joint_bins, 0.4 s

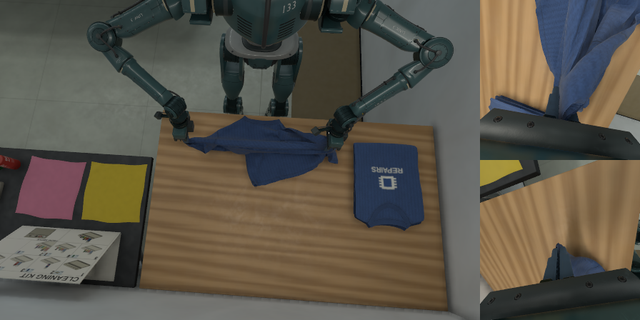R joints 71 66 -101 117 -125 59 -30, 410 -284 898, 26 2 -97, -97 -2 -26, 3. L joints 85 65 -119 117 57 -53 -27, 405 288 893, 25 -3 -97, -97 3 -25, 6. Torso joints 494. Base. Camera 731 -31 2018, -22 -2 -98, -7 100 -1

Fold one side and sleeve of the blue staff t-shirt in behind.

119 83 131 51 155 114 95 0 108 83 135 50 170 149 89 13 128 128 128 128
